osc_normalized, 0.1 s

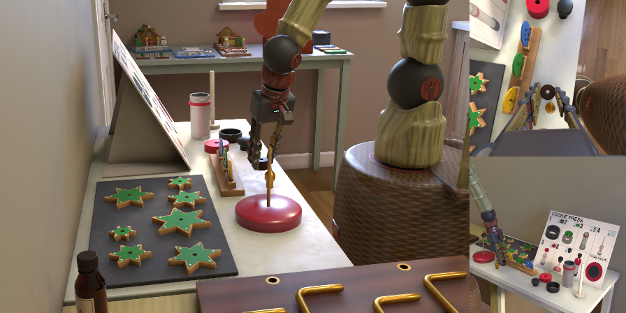R 392 -14 67, 10 -31 -95, -96 -30 0, 31. Camera 563 1211 512, -8 -94 -34, -100 8 0

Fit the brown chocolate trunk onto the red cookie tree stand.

[0.043, 0.054, 0.093, 0.000, 0.004, 0.094, 0.57]
